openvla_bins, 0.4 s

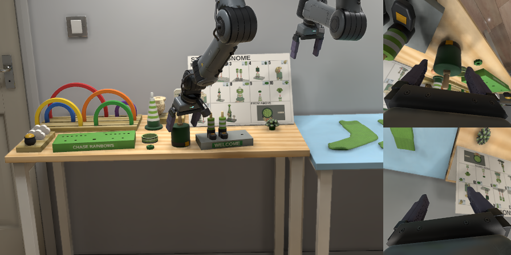R 449 -293 2129, -9 83 54, -92 14 -36, 94. L -35 -10 1917, -23 72 66, -85 18 -49, 92. Base. Camera 614, -3 -96 -29

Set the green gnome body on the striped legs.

128 128 128 128 128 128 255 125 138 137 128 128 128 249 128 128 128
